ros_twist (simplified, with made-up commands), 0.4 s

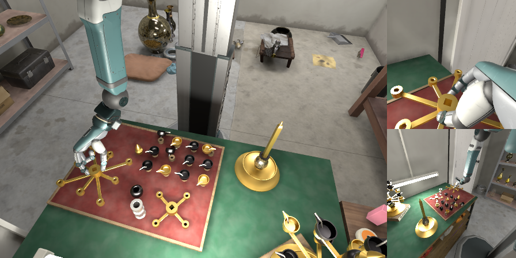R 618 -133 84, 43 33 -84, 60 -80 0, 17, tips 14 25 124, 15 69 125, 7 44 63. Base. Camera 844 251 700, -61 -19 -77, -33 94 3

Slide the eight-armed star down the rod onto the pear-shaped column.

twist: {linear: {x: 0.001, y: 0.000, z: 0.016}, angular: {x: 0.00, y: 0.00, z: 0.00}}
gripper: {position: 0.002}
thumb: {thumb_x: 0.000, thumb_y: 0.000, thumb_z: 0.000}
index: {index_x: 0.000, index_y: 0.000, index_z: 0.000}
middle: {middle_x: 0.000, middle_y: 0.002, middle_z: -0.002}
cmd_vel: {linear: {x: 0.000, y: 0.000}, angular: {z: 0.000}}
